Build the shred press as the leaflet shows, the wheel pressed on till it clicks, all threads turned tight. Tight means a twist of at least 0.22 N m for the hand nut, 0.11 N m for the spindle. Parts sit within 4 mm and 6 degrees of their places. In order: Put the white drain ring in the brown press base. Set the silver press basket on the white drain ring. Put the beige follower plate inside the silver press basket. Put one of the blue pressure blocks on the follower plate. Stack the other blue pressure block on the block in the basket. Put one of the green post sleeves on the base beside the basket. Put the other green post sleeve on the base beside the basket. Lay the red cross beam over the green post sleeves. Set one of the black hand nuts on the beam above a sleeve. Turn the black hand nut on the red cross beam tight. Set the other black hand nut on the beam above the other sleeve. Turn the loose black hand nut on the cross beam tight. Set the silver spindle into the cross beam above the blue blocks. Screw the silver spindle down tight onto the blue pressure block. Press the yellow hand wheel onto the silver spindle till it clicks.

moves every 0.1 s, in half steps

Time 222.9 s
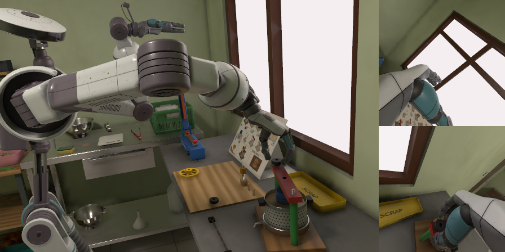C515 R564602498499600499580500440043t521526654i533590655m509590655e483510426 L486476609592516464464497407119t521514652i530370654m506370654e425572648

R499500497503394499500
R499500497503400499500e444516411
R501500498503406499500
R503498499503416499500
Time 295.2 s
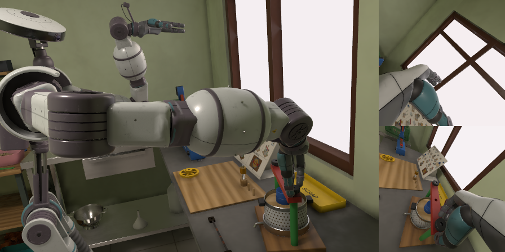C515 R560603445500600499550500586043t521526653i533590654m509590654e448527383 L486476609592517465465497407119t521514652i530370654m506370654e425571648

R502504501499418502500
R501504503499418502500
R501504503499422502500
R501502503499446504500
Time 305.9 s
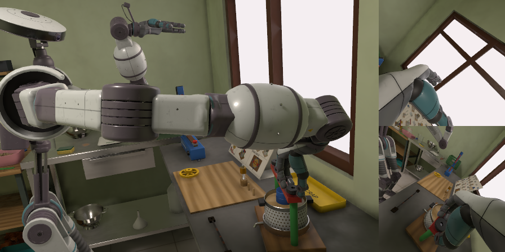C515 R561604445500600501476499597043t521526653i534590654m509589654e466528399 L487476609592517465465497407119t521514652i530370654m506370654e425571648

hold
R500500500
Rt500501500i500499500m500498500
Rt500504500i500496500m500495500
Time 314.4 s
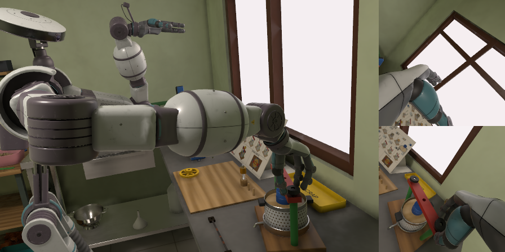C515 R560603445500600499585501553043t522526653i534590655m509590654e440527378 L486476609592517465465497407119t521514652i530370654m506370654e425572648

R504500499502442501500
R503502499502440501500
R503500499502438501500e533506522
R500504500501436503500
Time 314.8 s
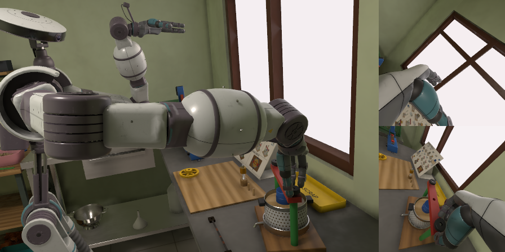C515 R561603445501600499557500582043t522526653i534590655m509590654e446527381 L486476609592517465465497407119t521514652i530370654m506370654e425571648

R502506501501428503500
R504502501501420503500
R502502501499418502500
R501504503499420502500e574498569
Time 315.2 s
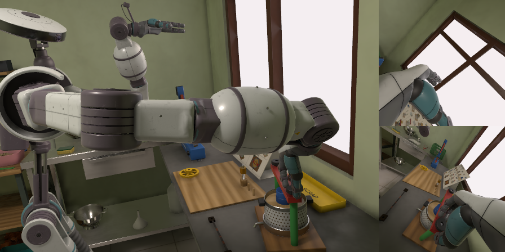C515 R561604445501600500496500600043t522526653i534590655m509590654e458528391 L486476609592517465465497406119t521514652i530370654m506370654e426571648

R501502503499440504500
R501498503499472504500
hold
hold
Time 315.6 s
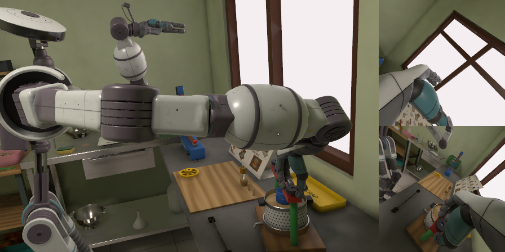C515 R561604445500600501476499597043t522526653i534590655m509590654e466528399 L486476609592517465465497407119t521514652i530370654m506370654e425572648

hold
hold
Rt500501500i500498500
Rt500504500i500495500m501496500
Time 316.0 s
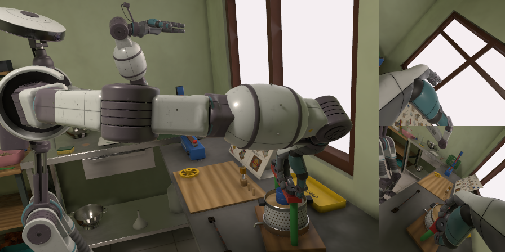C515 R561604445499600500477500597042t522527653i534589655m509589654e466528399 L486476609592517465465497407119t521514652i530370654m506370654e425572648

R500498500
Rt500504500i500495500m500496500
Rt500503500i500495500m500496500
Rt500503500i500495500m500496500
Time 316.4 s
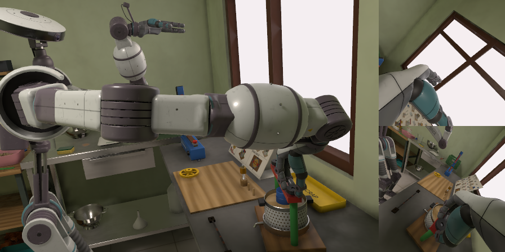C515 R561604445499600500477500597031t522531653i534582655m509584654e466528399 L486476609592517465465497407119t521514652i530370654m506370654e425572648

Rt500503500i500495500m500496500
Rt500503500i499500500m500501500
Rt500499500i499499500m499500500
Rt500510498i499494498m500495498
Rt502522494i499487496m499488496
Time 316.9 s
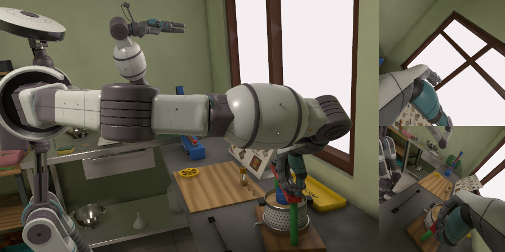C515 R561604445499600500477500597028t522533653i534581655m509583654e466528399 L486476609592517465465497407119t521514652i530370654m506370654e425572648

Rt502523493i498487496m500488496
Ri498487496m499488496
Rt502522493
Ri498487496m499488496
Rt502523493i498486496
R502500501500504500500t502524493m500487496
R503500499500532500500t502526492i498485496m500486495
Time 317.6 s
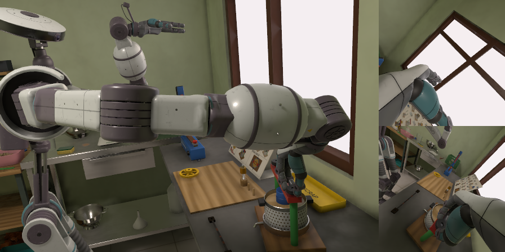C515 R561604445499600500478499597025t522535653i534579654m509582654e466528398 L486476609592517465465497407119t521514652i530370654m506370654e425571648

R501498498498562499500t502529490i497484495m499485494
R501498498501578498500t502529490m499485494
R501498498501586496500
R501498496501582498500
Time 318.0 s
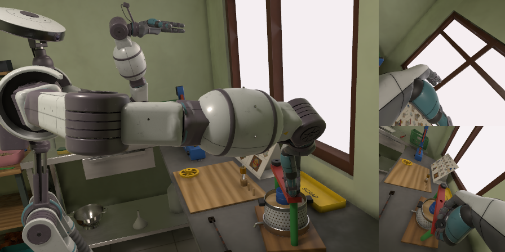C515 R560604445499600499537501593024t522536653i534579655m509582654e453528387 L486476609592516464464497407119t521514652i530370654m506370654e425572648

R501498496503572499500
R501498496503566499500
R501498496501564498500
R501498496501562498500
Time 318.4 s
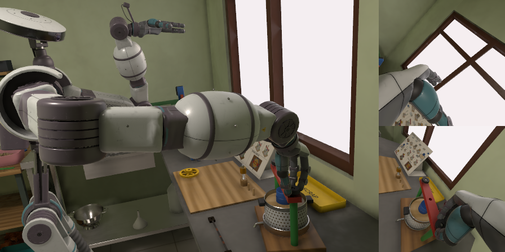C515 R560604446498600500576501565024t523536653i534579655m509582654e443529380 L486476609592516465464497407119t521514652i530370654m506370654e425572648

R501498496501560498500
R501498496499560497500
R501498498499560497500
R499498496501564498500e504494501
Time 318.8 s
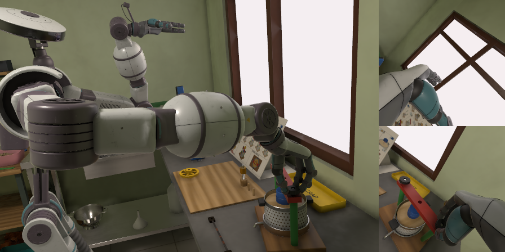C515 R560604446499600500597501525024t523536653i534579655m509582654e440529378 L486476609592517465465497407119t521514652i530370654m506370654e425571648

R501496496501566498500
R501496496498568499500
R501496498498576499500
R501496498500584500500e550484534
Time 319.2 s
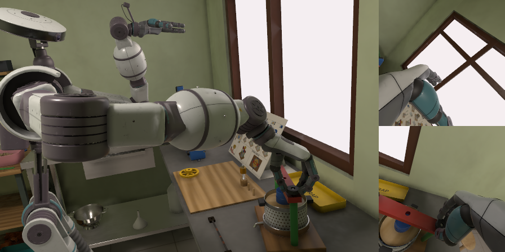C515 R561604446500600501596501472024t523536653i534579655m509582654e445528380 L486476609592517465465497407119t521514652i530370654m506370654e425571648

R501498498500584500500
R499496497497580501500
R499496497497576501500
R499498497497574501500e560484554
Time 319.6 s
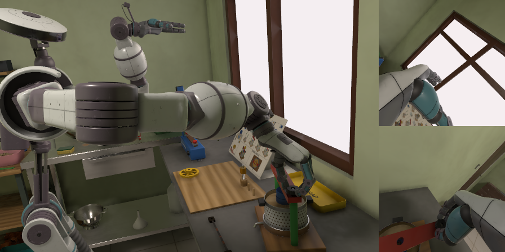C515 R561604446500600501569501428024t523535653i534579655m509581654e456525389 L487476609592517465465497406119t521514652i530370654m506370654e426571648

R499498497497574501500
R498498499499574502500
R498498499499574502500t501530490e554494558
R498498499499574502500
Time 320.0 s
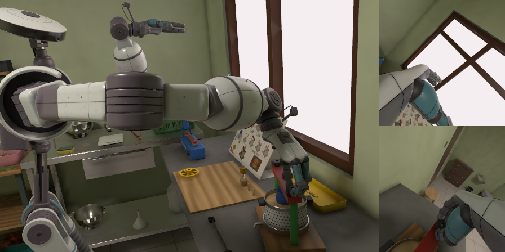C515 R561604446501600501514501401024t521535653i534578654m509582654e468523401 L487476609592517465465497407119t521514652i530370654m506370654e425571648

R496498499499574502500
R496498499499574502500e541504554
R496498501499574502500
R494498500501574503500t508530490i498487496
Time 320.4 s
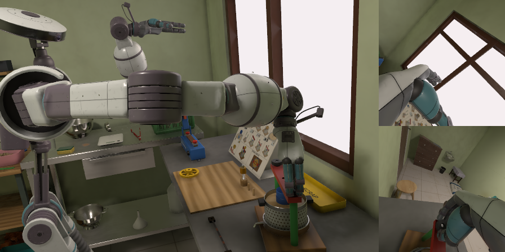C515 R562604445501600500460500408024t515535652i534576654m509583654e477524413 L487476609592517465465497407119t521514652i530370654m506370654e425571648

R493500502501570503500e528504543
R493502502501562503500t512530490i498489496m499483494e524488540
R493502502502544501500e518486527
R492500504502522501500t516530490
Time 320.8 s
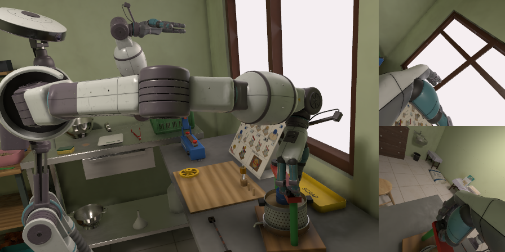C515 R562604445500600500431500428022t512536652i535574654m509583654e482523420 L487476609592517465465497407119t521514652i530370654m506370654e425572648

hold
Rt518530490i496490496m498483493
hold
Rt510516496i498495498m499491497
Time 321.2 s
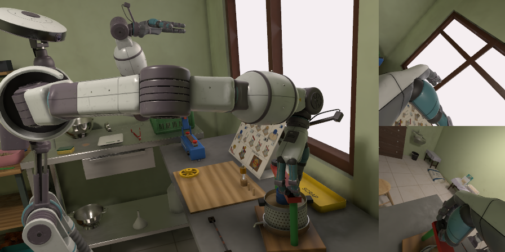C515 R562604445500600500429500430022t512536652i535575654m508582654e482523421 L487476609592517465465497407119t521514652i530370654m506370654e425572648

Rt499500500i500499500m501500500
Rt500499500i501500500m501501500
Ri500501500m501501500
Rt501500500i499501500m500501500
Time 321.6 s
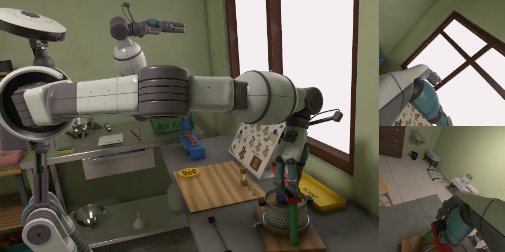C515 R561604445500600500428500430027t512533652i537576654m509583654e482523421 L486476609592517465465497407119t521514652i530370654m506370654e425572648

Ri499501500m500502500
R499502504t500497499i499505499m500505500
Rt505493500i499512500m500508500
Rt508490501i498516500m500508500
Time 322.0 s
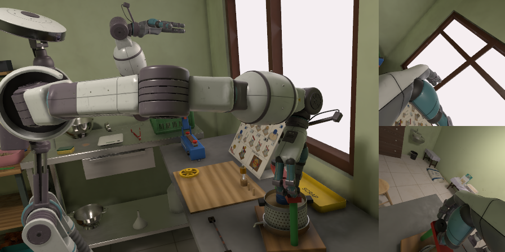C515 R561604445500600500428500431035t513530652i536582654m509588654e482523421 L486476609592517465465497407119t521514652i530370654m506370654e425572648

Rt507494501i498511500m500505500
Rt504498501i499503500m500501500
Rm500498500
Rt501501500i500498501m500498500
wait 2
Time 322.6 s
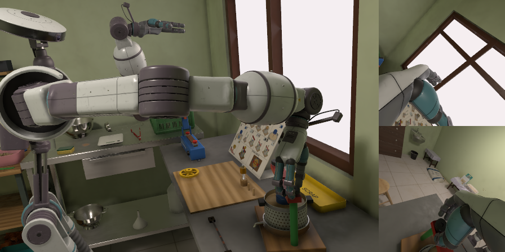C515 R561604446500600500428500430046t521525653i534591655m509591654e482523421 L486476609592517465465497407119t521514652i530370654m506370654e425572648

hold
hold
R500498500
hold
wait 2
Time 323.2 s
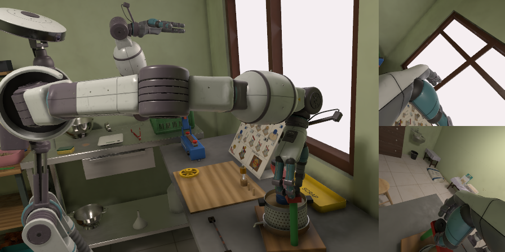C515 R561604446500600500428500430046t521525653i534591655m509591654e482523421 L486476609592517465465497407119t521514652i530370654m506370654e425572648

R500478500t501503500i500496500m500497500
R500452500500498500500t501502500i499497500m500499500e496468499
R499430504501492498500t501512498i499493498m500494498e491448495
R494424511501484496500t500501500i500499500m500498500e486452487
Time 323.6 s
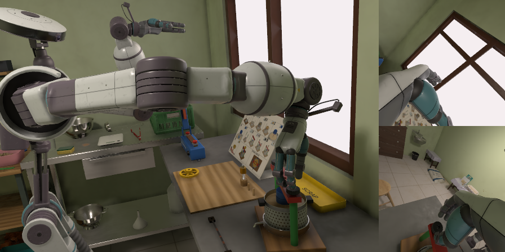C515 R561595446501600501430501428038t522529653i533587654m509589654e481517420 L487476609592516465464497407119t521514652i530370654m506370654e425571648

R491430520504476493500t500504500i500497500m500498500e479466474
R491440527508472488500t501511498i500494499m499494499e472474463
R491454533511470485500t500498501i500501500m500500501e471480461
R492462537512468483500m500502501
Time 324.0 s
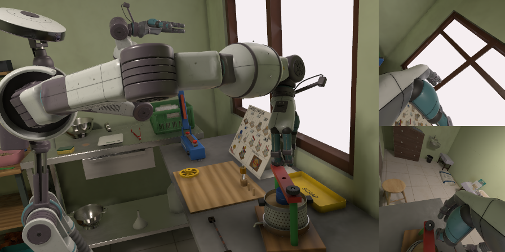C515 R560582452508599507446510416025t522537652i533582654m509584653e475511413 L486476609592516464464497407119t521514652i530370654m506370654e425572648

R490470541510468482500
R490474541511470480500
R490480543511470480500t500499500
R490482543510470482500
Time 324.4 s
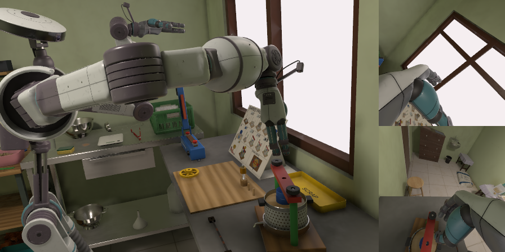C515 R558577460518597516466522408037t521529653i534587654m509587655e470510405 L486476609592516464464497407119t521514652i530370654m506370654e425572648

R490486541508468482500
R490492541508468482500
R490496543506468481500
R491496545504468482500
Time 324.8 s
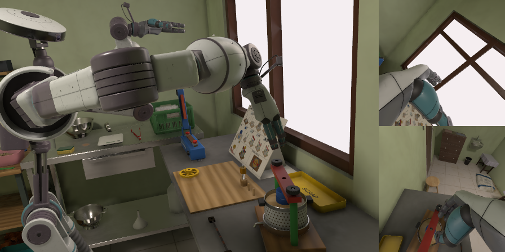C515 R556574470526593527492530405038t521529653i534587654m509587655e465512400 L486476609592517464464497407119t521514652i530370654m506370654e425572648

R491498545504468482500
R490500547501468484500
R490504547496466486500
R492504548494466487500
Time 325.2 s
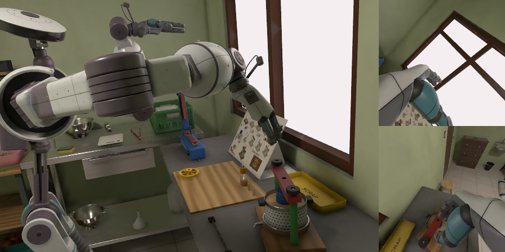C515 R554574481529589535523529407038t521529653i534587654m509587655e463513397 L486476609592517465465497407119t521514652i530370654m506370654e425572648

R493506546493466489500
R493506546493466489500
R493508546493466489500e500498500
R493510546494464487500e501498503
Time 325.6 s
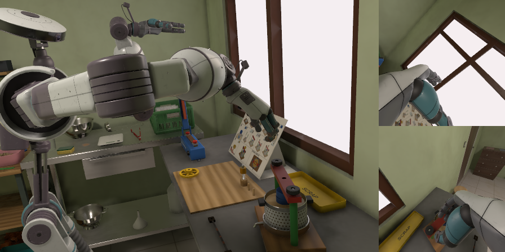C515 R552575492527589537548521415038t521529653i534587654m509587655e464514398 L486476609592517465465497407119t521514652i530370654m506370654e425572648

R493512546492464487500
R492514544491466489500
R493512544494466487500
R493514544494466487500
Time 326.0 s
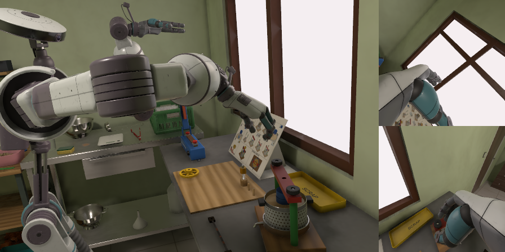C515 R551577502525589539571511430038t521529653i534587654m509587655e465515399 L486476609592516465465497407119t521514652i530370654m506370654e425571648

R492518544494466487500
R492518544494466487500e503504503
R493518544494466487500e502502501
R493516544494466487500e503504503
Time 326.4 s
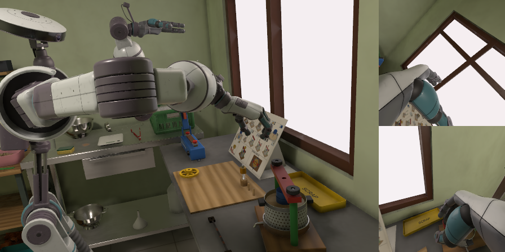C515 R549581510523589540585501447038t521529653i534587654m509587655e466516399 L486476609592517465465497407119t521514652i530370654m506370654e425572648

R493520544496466488500
R492522544496464488500
R492522542493466489500
R493520544491466490500
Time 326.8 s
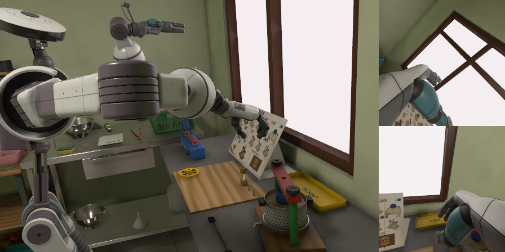C515 R547585521520589541596490474038t521529653i534587654m509587655e467517401 L486476609592517465465497407119t521514652i530370654m506370654e425572648

R495522545485466493500e518494521
R495522545483468494500e522488529
R495522545482468496500e523486531
R495522545482468498500e524484534
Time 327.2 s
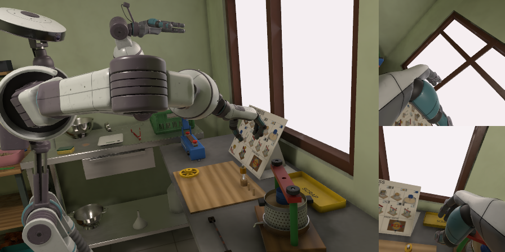C515 R546590530515593534599484501038t521529653i534587654m509587655e471515407 L486476609592516465465497407119t521514652i530370654m506370654e425571648

R493526544481470500500e527484539
R495522545481470500500e528482543
R495524545480470502500e528478548
R494532542478470501500e531478553
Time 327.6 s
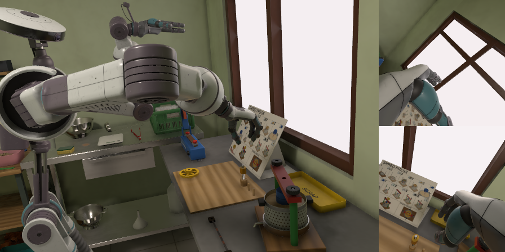C515 R544596539508597522596486526038t521529653i534587654m509587655e478511416 L486476609592517465465497407119t521514652i530370654m506370654e425571648

R495534545478470501500
R496538543480470504500e529490556
R495542539480470504500e526500553
R495550532482472504500e526514549
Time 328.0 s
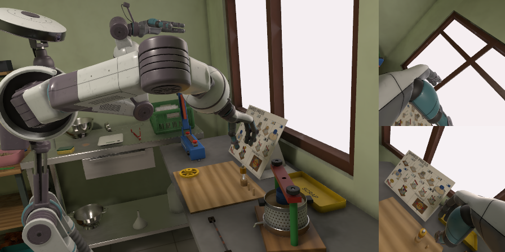C515 R543604548503600508587494549038t521529653i534587654m509587655e484509428 L486476609592516465465497407119t521514652i530370654m506370654e425571648

R496552524486476504500e522530535
R499548516490482503500
R501534509
R499524504
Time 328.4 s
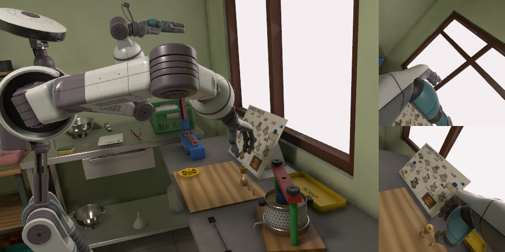C515 R542614552500600500580500560038t521529653i534587654m509587655e488514435 L487476609592517465465497407119t521514652i530370654m506370654e425571648

R498522499500500500500
R499520497
R500518500
R502516501
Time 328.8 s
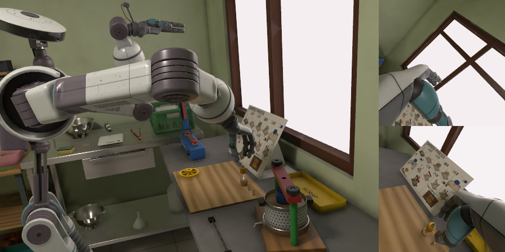C515 R542618552500600500580500560038t521529653i534587654m509587655e488516435 L486476609592517465465497407119t521514652i530370654m506370654e425571648

R502512501
hold
hold
hold
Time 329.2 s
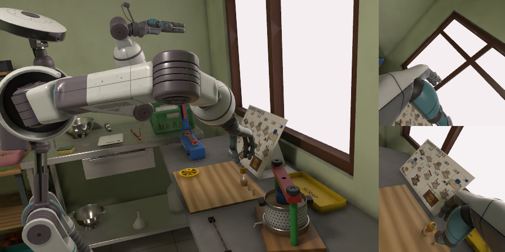C515 R542620552500600500580500560038t521529653i534587654m509587655e489517436 L486476609592517465465497407119t521514652i530370654m506370654e425571648

R497514509
R497528520
R497540522e512520527
R501544517e509520522
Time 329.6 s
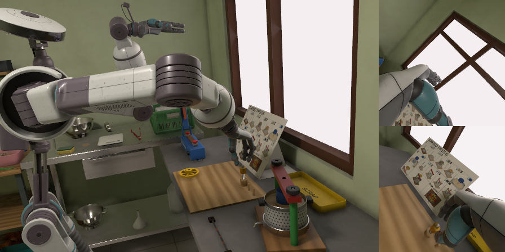C515 R542625555499600500580501560038t521529653i534587654m509587655e490520439 L486476609592517465465497407119t521514652i530370654m506370654e425572648

R499544508e508524515
R497542501e506526508
R500532500e503520505
R502518501e501512503
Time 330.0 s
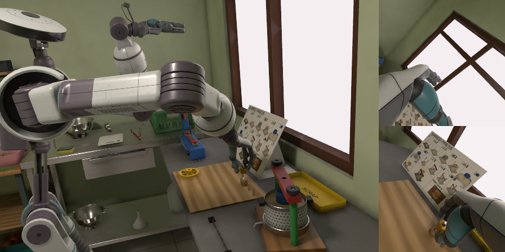C515 R542634556500600500580500560038t521529653i534587654m509587655e492525442 L486476609592517465465497407119t521514652i530370654m506370654e425572648

R500510500e499506502
hold
hold
hold
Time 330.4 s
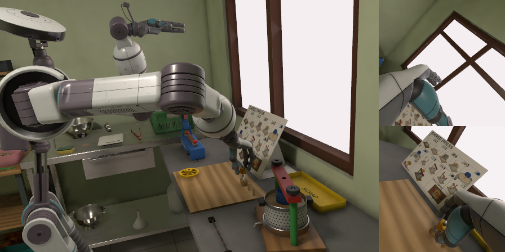C515 R542635556500600500580500560038t521529653i534587654m509587655e492525442 L486476609592516465465497407119t521514652i530370654m506370654e425571648

hold
hold
Rt500504500i500497500m500496500
Rt500506500i500496500m500495500
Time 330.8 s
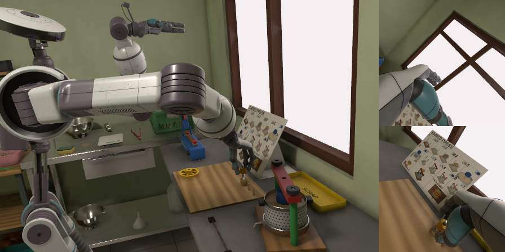C515 R542635556500600500580500560034t521531653i534585654m509585655e492526442 L486476609592517465465497407119t521514652i530370654m506370654e425572648

Ri500495500m500495500
Rt500505500i500495500m500495500
Rt500504500i500495500m500495500
Rt500504500i500495500m500495500
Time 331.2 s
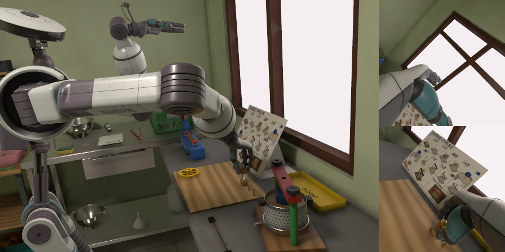C515 R542635556500600500580500560023t522536654i534579655m509580655e492526442 L486476609592517465465497407119t521514652i530370654m506370654e425572648

Rt500499500i500495500m500500499
Ri500495500m500501499
Ri500495500
Ri500495500
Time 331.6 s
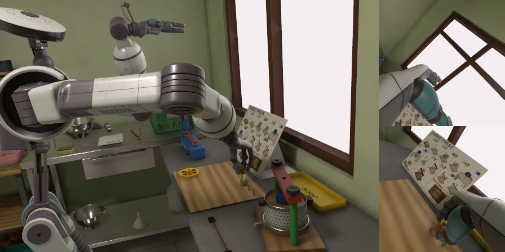C515 R542635556500600500580500560022t521535654i534574655m509581654e492526442 L486476609592517465465497407119t521514652i530370654m506370654e425572648

Rt500502500i500499500
Rt500508499i499498499m500498500
Rt501510498i499497499m500497499
Rm500496499
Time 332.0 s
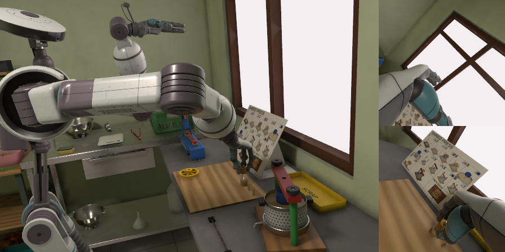C515 R542635556500600500580500560019t521537653i533573655m509580654e492526442 L486476609592517465465497407119t521514652i530370654m506370654e425572648

Rt501509497i499495498m500495498
Rt501511497i499494497m499494498
hold
Rt501512497i499493498m500494498
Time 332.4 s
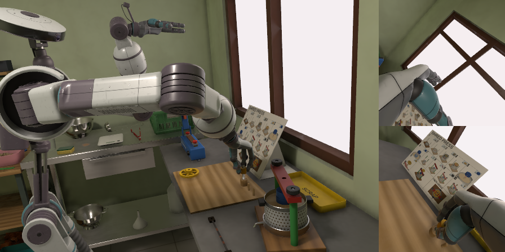C515 R542635556500600500580500560017t522538653i533572654m508580654e492526442 L486476609592517465465497407119t521514652i530370654m506370654e425572648

Ri499494499m500494498
R500486500
R500466500
R500442500
